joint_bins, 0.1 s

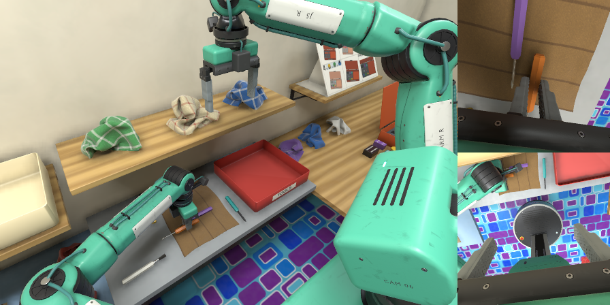R joints 155 9 -123 70 -27 102 -132, 500 -38 1345, 0 0 -100, 0 -100 0, 110. L joints 87 28 -89 96 88 -90 -23, 590 85 877, -1 -1 -100, -100 2 1, 15. Torso joints 545. Base. Camera 65 281 1605, 64 -46 -61, -59 -81 -1

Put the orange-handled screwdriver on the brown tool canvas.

128 127 128 127 128 129 128 255 129 120 127 122 129 128 130 16 127 128 128 128
